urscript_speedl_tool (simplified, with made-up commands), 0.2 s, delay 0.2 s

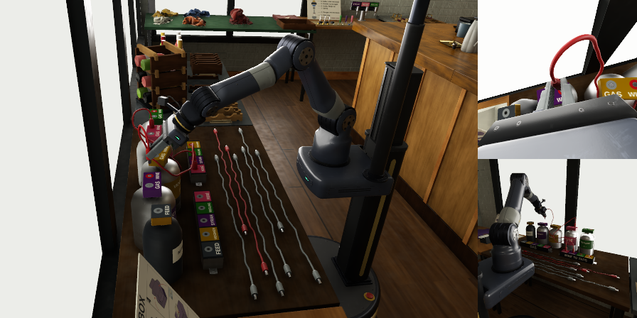R -224 583 1041, -69 71 -12, -18 -1 98, 16. Base. Camera 891, 3 49 87, 100 -6 0

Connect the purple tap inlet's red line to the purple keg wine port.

speedl(in_tool([-0.056, 0.000, 0.062, 0.00, 0.00, 0.00]), a=5)
rq_move(255)
set_base([0.000, 0.000, 0.00])
